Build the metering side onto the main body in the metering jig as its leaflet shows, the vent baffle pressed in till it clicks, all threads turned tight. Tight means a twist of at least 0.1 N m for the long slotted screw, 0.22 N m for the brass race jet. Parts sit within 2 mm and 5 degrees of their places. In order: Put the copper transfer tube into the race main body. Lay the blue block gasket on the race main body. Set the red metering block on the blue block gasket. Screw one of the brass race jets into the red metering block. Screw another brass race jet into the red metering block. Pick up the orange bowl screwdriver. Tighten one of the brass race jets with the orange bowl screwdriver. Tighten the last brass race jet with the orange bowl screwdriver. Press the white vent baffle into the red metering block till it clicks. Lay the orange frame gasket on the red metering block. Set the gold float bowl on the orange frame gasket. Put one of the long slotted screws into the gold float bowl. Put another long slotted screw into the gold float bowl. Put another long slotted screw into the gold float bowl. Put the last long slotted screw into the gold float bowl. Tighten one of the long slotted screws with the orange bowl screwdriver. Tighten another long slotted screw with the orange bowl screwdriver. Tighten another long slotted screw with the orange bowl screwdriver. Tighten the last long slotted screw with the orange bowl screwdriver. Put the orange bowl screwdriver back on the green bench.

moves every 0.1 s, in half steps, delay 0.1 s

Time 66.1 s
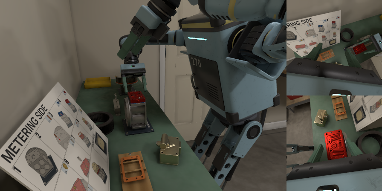C520 R491564441514577438402500479075e492513553 L488519378440577524538500593075e581500322

R494462532512494507460
R491480548521488511460
R488494561527486516463
R485504573529486516500e511468519
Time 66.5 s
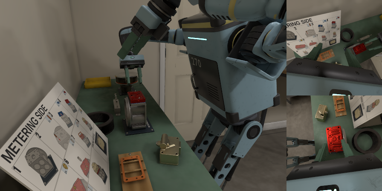C520 R489559451511585449404495471030e493507556 L488519378440577524538500593075e581500322

R483516583529484514500e514474527
R482528591529484512500e516484533
R482544591527484512500
R483558587527484512500
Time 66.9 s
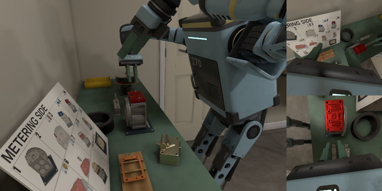C520 R486565470507595469409493459022e497504563 L488519378440577524538500593075e581500322

R485570579527486510500
R488578569526488508500
R489588555524488507500e496522498
R489590545520488507500e493524490
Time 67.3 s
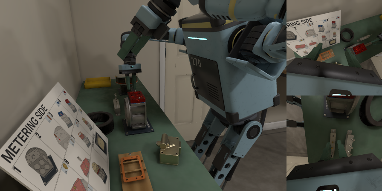C520 R483582485503599488414496449022e497508565 L488519378440577524538500593075e581500322

R494582534518490505500e491526487
R496570526514492503500e491526485
R497550516510496503500
R497530510506498502500
